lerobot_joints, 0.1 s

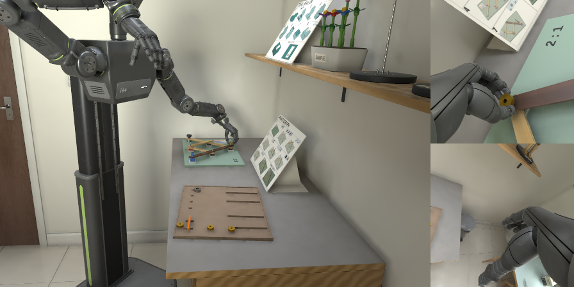R joints -2 122 23 116 -74 62 -141, 452 -306 582, 0 0 -100, 100 0 0, 81, tips 13 -10 103, 18 89 104, 3 90 105, -11 90 102, -24 88 86. L joints -5 37 69 45 54 -68 -80, 219 690 63, 0 1 -100, -99 -13 0, 17, tips 14 -24 104, 21 -53 105, 5 -54 105, -9 -35 48, -18 -34 43. Torso joints 916. Base. Camera 1067 -1019 657, -46 83 -30, 87 50 3
{"right_j1.pos": -1.8, "right_j2.pos": 122.5, "right_j3.pos": 23.3, "right_j4.pos": 116.1, "right_j5.pos": -74.4, "right_j6.pos": 62.2, "right_j7.pos": -140.5, "right_grip.pos": 100, "right_thumb_x.pos": 12.6, "right_thumb_y.pos": -10.4, "right_thumb_z.pos": 103.3, "right_index_x.pos": 17.7, "right_index_y.pos": 89.0, "right_index_z.pos": 104.3, "right_middle_x.pos": 3.3, "right_middle_y.pos": 89.6, "right_middle_z.pos": 105.3, "right_ring_x.pos": -10.5, "right_ring_y.pos": 89.9, "right_ring_z.pos": 102.2, "right_little_x.pos": -23.7, "right_little_y.pos": 87.8, "right_little_z.pos": 85.8, "left_j1.pos": -4.5, "left_j2.pos": 36.5, "left_j3.pos": 69.3, "left_j4.pos": 44.6, "left_j5.pos": 54.1, "left_j6.pos": -67.7, "left_j7.pos": -80.1, "left_grip.pos": 21, "left_thumb_x.pos": 13.7, "left_thumb_y.pos": -24.1, "left_thumb_z.pos": 104.3, "left_index_x.pos": 20.5, "left_index_y.pos": -52.9, "left_index_z.pos": 105.0, "left_middle_x.pos": 4.8, "left_middle_y.pos": -53.8, "left_middle_z.pos": 104.8, "left_ring_x.pos": -8.6, "left_ring_y.pos": -34.9, "left_ring_z.pos": 47.5, "left_little_x.pos": -18.2, "left_little_y.pos": -34.4, "left_little_z.pos": 43.1, "t1.pos": 916.1, "forward.pos": 0.0, "left.pos": 0.0, "turn_left.pos": 0.0}

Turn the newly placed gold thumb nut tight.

{"right_j1.pos": -1.9, "right_j2.pos": 122.6, "right_j3.pos": 23.4, "right_j4.pos": 116.1, "right_j5.pos": -74.3, "right_j6.pos": 62.2, "right_j7.pos": -140.5, "right_grip.pos": 100, "right_thumb_x.pos": 12.5, "right_thumb_y.pos": -10.3, "right_thumb_z.pos": 103.3, "right_index_x.pos": 17.8, "right_index_y.pos": 89.0, "right_index_z.pos": 104.3, "right_middle_x.pos": 3.3, "right_middle_y.pos": 89.6, "right_middle_z.pos": 105.3, "right_ring_x.pos": -10.6, "right_ring_y.pos": 89.9, "right_ring_z.pos": 102.2, "right_little_x.pos": -23.7, "right_little_y.pos": 87.8, "right_little_z.pos": 85.8, "left_j1.pos": -1.2, "left_j2.pos": 45.0, "left_j3.pos": 66.3, "left_j4.pos": 28.4, "left_j5.pos": 58.1, "left_j6.pos": -71.5, "left_j7.pos": -96.0, "left_grip.pos": 2, "left_thumb_x.pos": 13.9, "left_thumb_y.pos": -39.2, "left_thumb_z.pos": 99.7, "left_index_x.pos": 19.0, "left_index_y.pos": -46.0, "left_index_z.pos": 102.7, "left_middle_x.pos": 4.8, "left_middle_y.pos": -46.5, "left_middle_z.pos": 102.2, "left_ring_x.pos": -8.6, "left_ring_y.pos": -35.4, "left_ring_z.pos": 47.1, "left_little_x.pos": -18.0, "left_little_y.pos": -34.8, "left_little_z.pos": 42.6, "t1.pos": 915.9, "forward.pos": 0.0, "left.pos": 0.0, "turn_left.pos": 0.0}
